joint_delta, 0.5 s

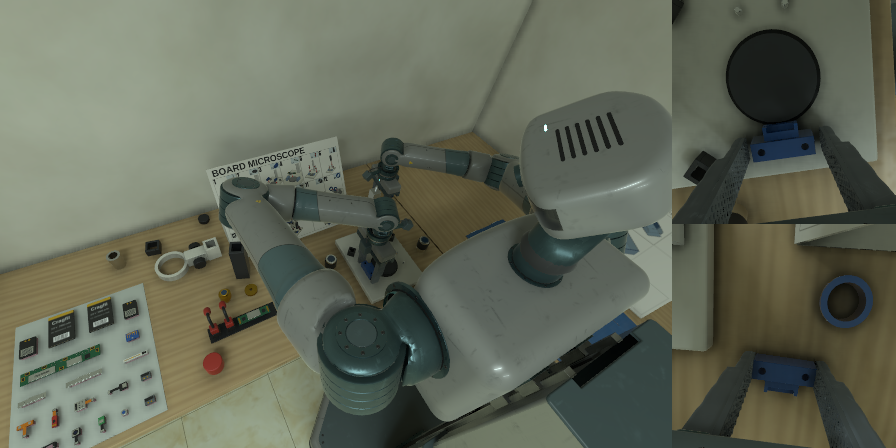R joints 58 37 -71 95 -115 90 148, 608 -220 18, 0 0 -100, 100 -8 0, 57. L joints 78 9 -107 119 70 -80 23, 385 -39 41, 0 0 -100, -100 2 0, 70. Torso joints 755. Base. Camera -17 361 909, 54 -35 -77, -46 -88 8

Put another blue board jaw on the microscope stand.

R532517501544531529416490 L542504540532555476510500 B500500500
